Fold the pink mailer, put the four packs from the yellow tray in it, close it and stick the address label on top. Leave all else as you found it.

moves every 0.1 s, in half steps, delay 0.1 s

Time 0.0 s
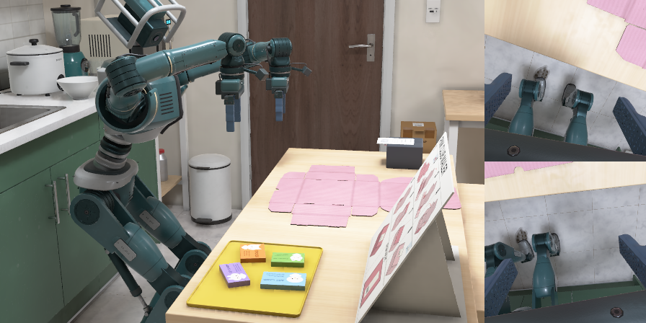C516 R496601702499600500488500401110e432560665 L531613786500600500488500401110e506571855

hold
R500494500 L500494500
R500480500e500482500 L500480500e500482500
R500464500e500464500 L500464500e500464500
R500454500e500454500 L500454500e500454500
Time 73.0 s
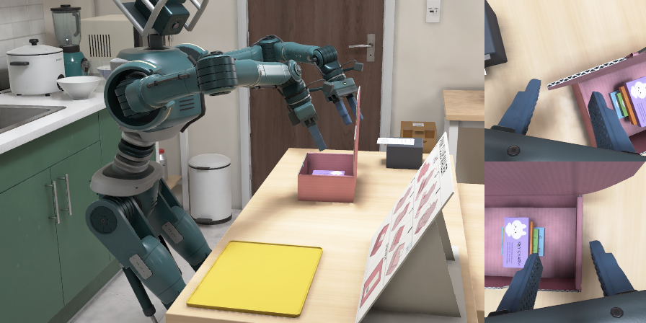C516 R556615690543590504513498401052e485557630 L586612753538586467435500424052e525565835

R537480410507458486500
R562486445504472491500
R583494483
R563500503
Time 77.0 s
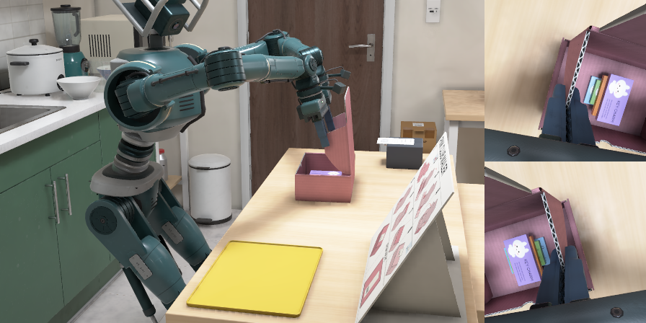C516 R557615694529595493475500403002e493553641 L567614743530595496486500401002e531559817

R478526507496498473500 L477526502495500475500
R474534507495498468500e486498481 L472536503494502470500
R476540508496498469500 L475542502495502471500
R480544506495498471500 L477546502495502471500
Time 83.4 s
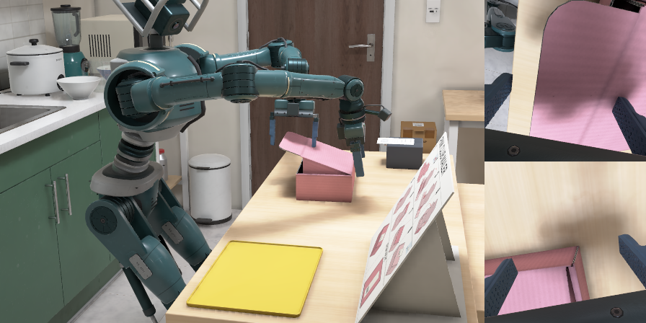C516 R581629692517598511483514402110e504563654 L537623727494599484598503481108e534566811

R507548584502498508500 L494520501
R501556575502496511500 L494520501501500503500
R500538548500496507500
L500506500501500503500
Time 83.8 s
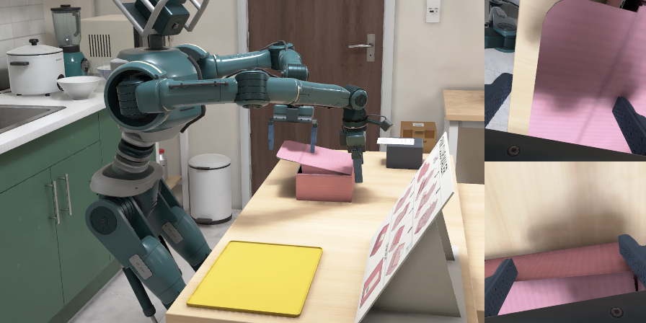C516 R582639707511599512484514402110e509570667 L536627728492598484598504481108e534568811

R500500500
L500500500
L500500500
hold
R496504502
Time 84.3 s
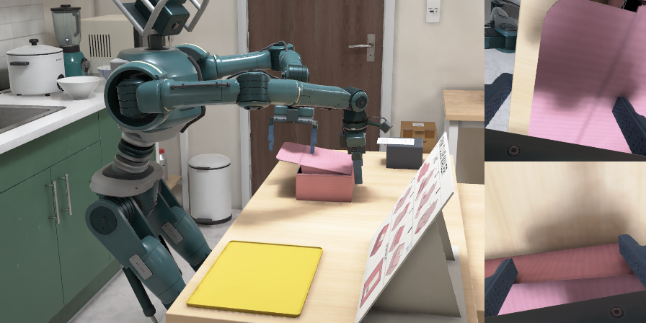C516 R582639707511599512485514402110e509570668 L536627728492598484598505481108e534568811

R490508505
R488510507500498500500 L516502498499500497500
L543506497499498494500
L552508498497498486500
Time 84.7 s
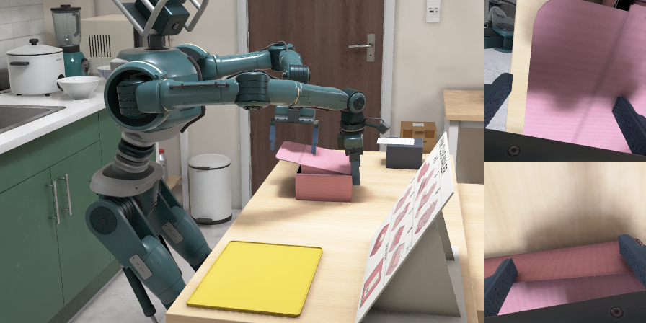C516 R580640708511599512485514402110e509570666 L540627727494598483598503482108e534568810

R499502502 L537504498496500473500
L531500496496500466500
L538496494494498465500
L549494494494496465494
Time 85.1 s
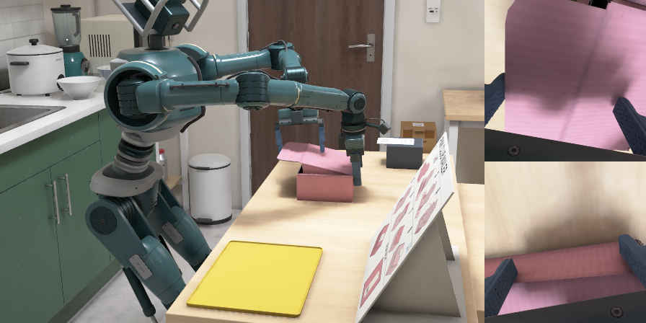C516 R582640706513599511483514402109e509570666 L545628726511597481597485481110e534567811

L560492492494496465500e498484499
L562494493494498465482
L556492491494500465500
L529490495495498478500
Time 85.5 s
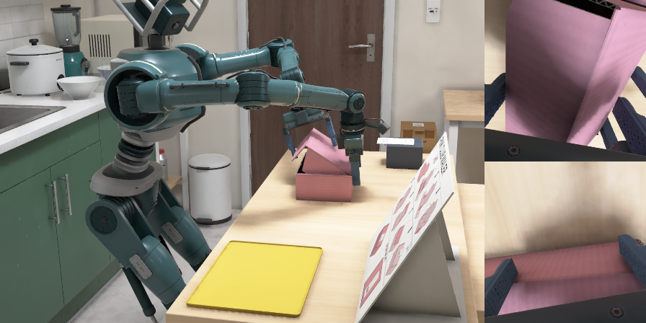C516 R581640708512599512484514402110e509570666 L556626725534591477591461483109e533564811

L487490501501498503500
L457484508503500521508
L446474510502500525500
L451472509505500532500
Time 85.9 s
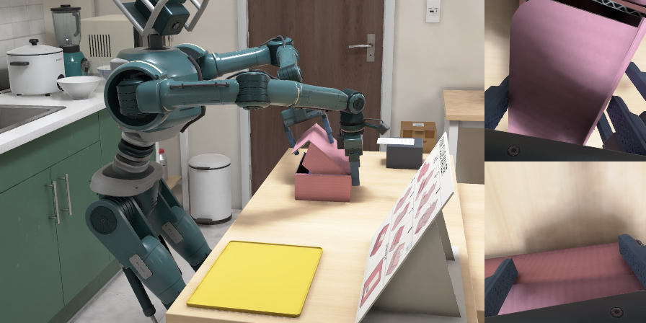C516 R580640708511599512485514402110e509570666 L550623726526594478594470483105e533563813

L466472504508500546500
L484472499509500559500
L497472498509502563500
L509482497505502544480
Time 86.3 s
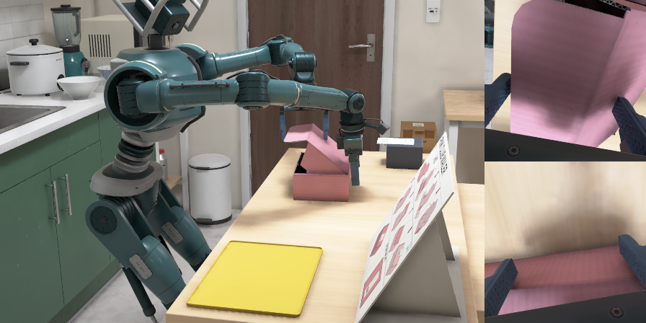C516 R580640708511599512486514402110e509570666 L546616727488598485598509482108e534564807

L522500495501500510500
L528518497498500482478
L523540498497498472500
L517554499499498473490
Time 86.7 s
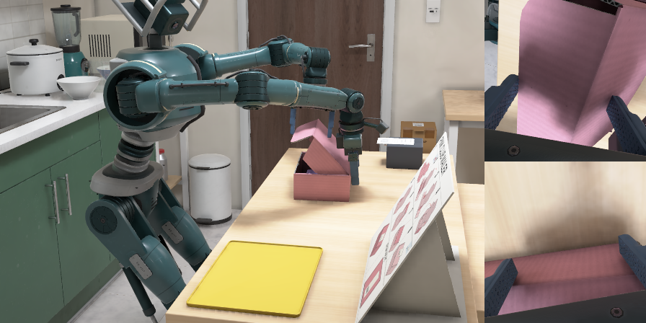C516 R580640708511599512486514402110e509570666 L551616725498598482598498481091e534563807

L517558499498498477490
L518554498498498484490e500510507
L516544498499500490490
L514518497498500492488
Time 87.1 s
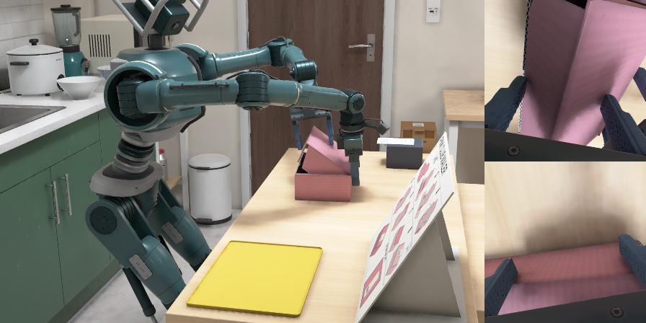C516 R580640708511599512485514402110e509570666 L555624725515597480597481482074e534564809

L506510499
L502508501499500502497
hold
L500508500500500500500
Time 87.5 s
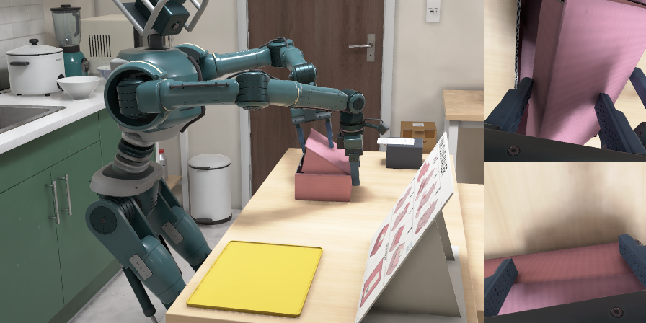C516 R580640708511599512485514402110e509570666 L555625725517596479596479482067e534564809

L500514500499500494500
L499522502498500489506
L496526502497500486500
L486524503500500500525
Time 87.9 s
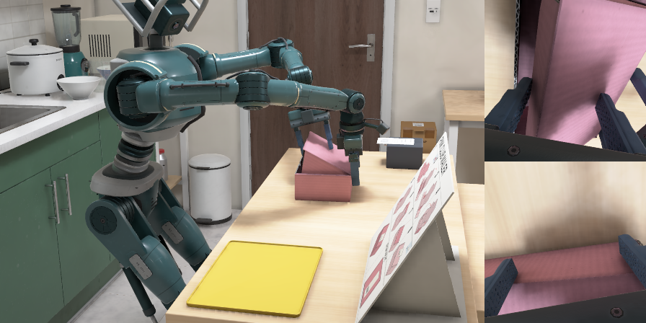C516 R580640708511599512485514402110e509570666 L555628725524595478594472482074e534565811

L475518505505500525500
L473514504506500538500
L482520502505500537500
L490524501505500529500
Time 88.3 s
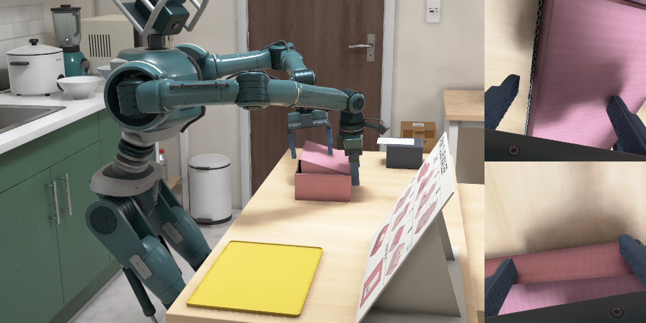C516 R580640708511599512485514402110e509570666 L551631726504598482598492482094e534568809

L496526499505500522500
L497522501503500514500
L498514499500500507500
hold
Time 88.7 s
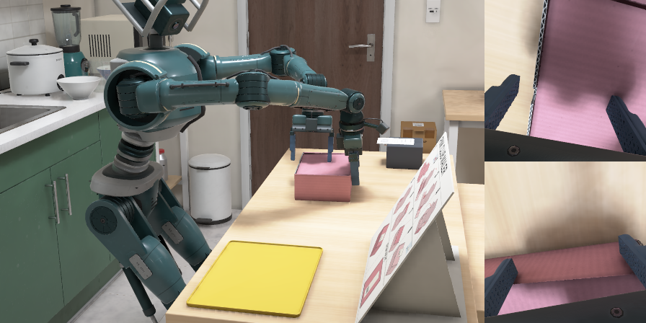C516 R580640708511599512486514402110e509570666 L550633726495599484598502482094e535571807

hold
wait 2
R503502499 L497512501
hold
R503502499
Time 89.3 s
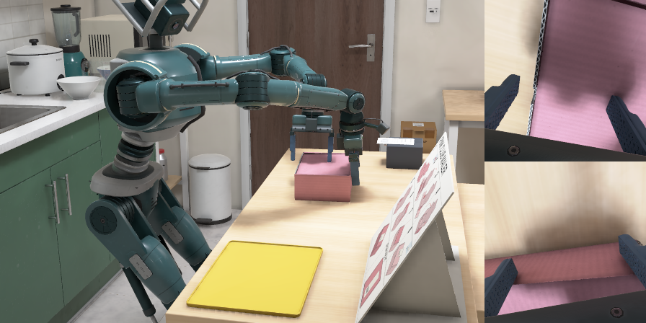C516 R580640708511599512486514402110e509570667 L550633726495599483598502482094e535571807

hold
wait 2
R502462489503514499460 L479480522499502490460
R503428481503530499460 L468452546496500476460
R493428474503542502460 L497450563495500471460
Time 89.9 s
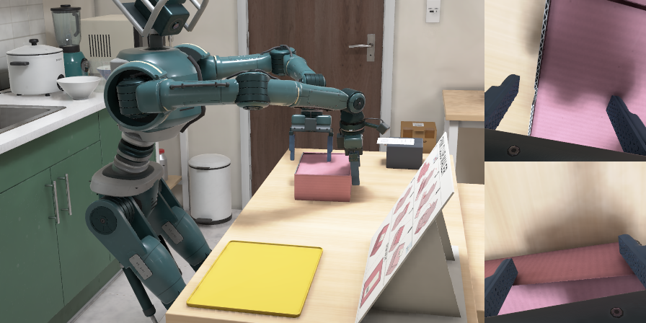C516 R581635706512598513479515403104e508566664 L548631729501599483598496482089e533567814

R483458472506548506460 L540474571499500473460
R480484465506552509460 L566492574502500475464e475488565
R475492465506554509460 L574494577502500475500
R471492467506556509460e480472465 L576494578503500473500
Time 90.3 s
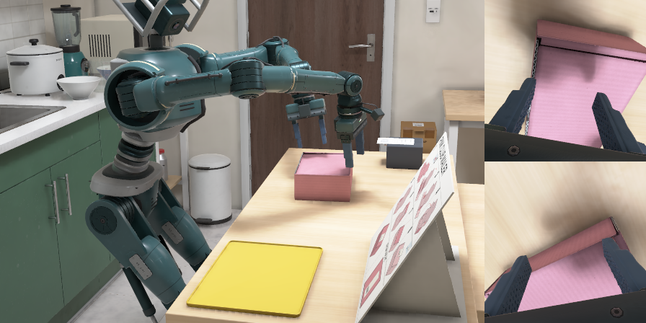C516 R577627700512599512445517418068e504560656 L557625744521596482595476482053e528564828

R471492467506556509468e482472469 L576498578503500473500
R473494468506554509500e479478467 L576498578503498473500
R472494465506554509500e480486465 L577498576500498474500
R472494465506556509500e477484466 L577508572502500475500
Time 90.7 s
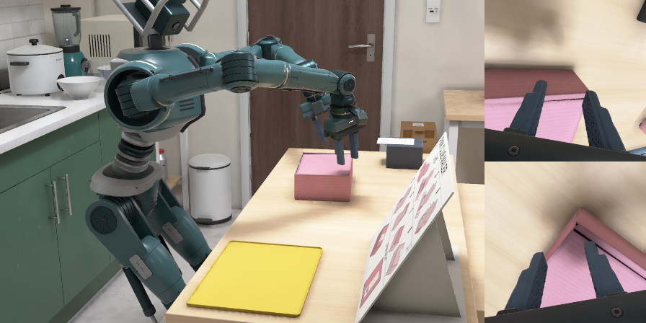C516 R571626693512599512416516448033e499555649 L573625760539590483589458482040e522566839

R472492465506556509500 L579518569502500475500
R472494465506556509500 L581526567502500475500
R472494465506556509500 L579526569502500475500
R473494468506554509500 L581526567501500477500
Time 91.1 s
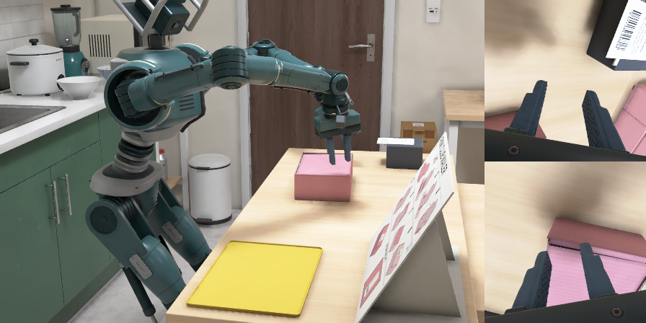C516 R565624686510599512402512487032e494552642 L591629775555582484580443482040e519571845

R475494469506550509500 L576524564501498477500
R484496480504532505500 L546516539
L516506513
R498500499501502503500
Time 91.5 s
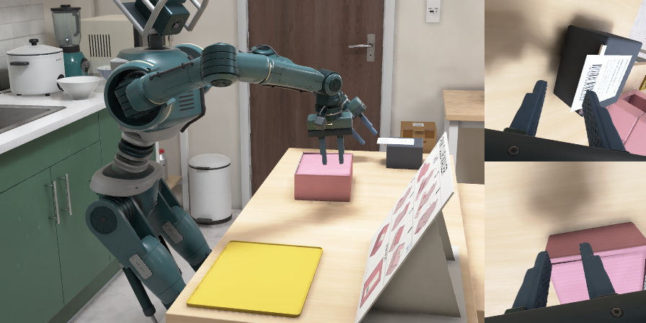C516 R560623681510599512402508517032e490550639 L603633785565575484572433482040e518574847

hold
R500502500500500500500 L500500500
hold
R500500500
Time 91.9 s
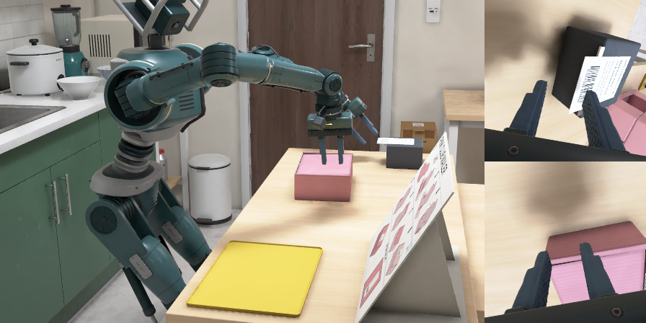C516 R560623680509599512402507518032e490550639 L603633785565575484572433482040e518574847

hold
hold
R499500502
R499498502
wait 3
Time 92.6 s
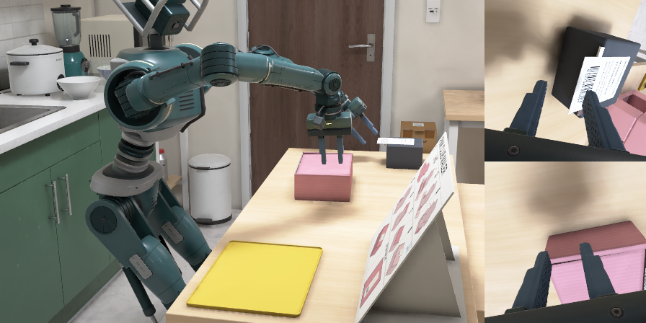C516 R560623681509599512402507518032e490550639 L603633785565575484572433482040e518574847

L526508493
L553516489500502500500e528502464
L556512487e532502459
L543502490501500498460e524502468
